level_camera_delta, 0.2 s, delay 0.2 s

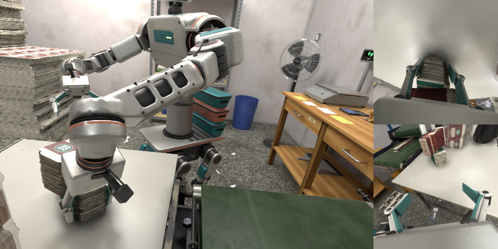R -381 305 764, 41 50 -76, -88 0 -48, 144. L -196 386 386, -25 93 27, -74 0 -67, 75. Camera 413, 3 38 92, 100 -9 0

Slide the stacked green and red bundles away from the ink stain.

R500500500500500500500 L502500500500500500540
